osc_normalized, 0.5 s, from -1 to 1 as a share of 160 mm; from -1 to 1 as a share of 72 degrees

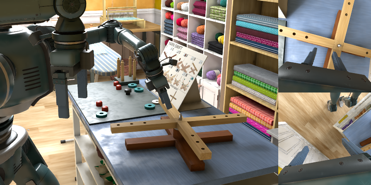R 353 -326 359, 0 0 -100, 0 100 0, 110. L 500 264 146, 33 14 -93, 39 -92 0, 51. Base. Camera 614 -1028 634, -16 93 -33, 99 17 0

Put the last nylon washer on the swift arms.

[0.000, 0.000, 0.000, 0.000, 0.000, 0.000, -1.00, -0.196, 0.688, -0.017, 0.015, -0.044, 0.043, -0.11, 0.000, 0.000, 0.000]
